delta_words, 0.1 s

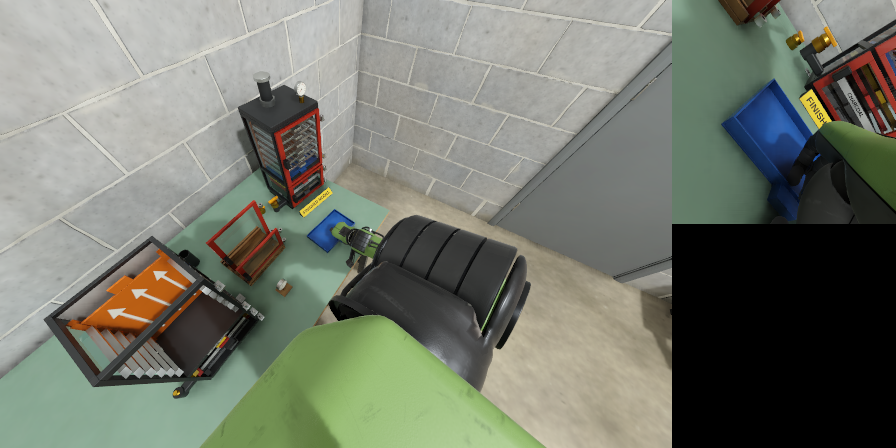R 33 801 459, 18 93 32, -78 -7 62, 20, tips 17 23 107, 17 71 108, 6 44 74, -10 40 66. Base. Head -49 57. Camera 1521, 0 83 55, 100 0 0

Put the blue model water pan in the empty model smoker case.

R right 0 tipaway 0 close 7t500505500i500495500m500500500r500500500
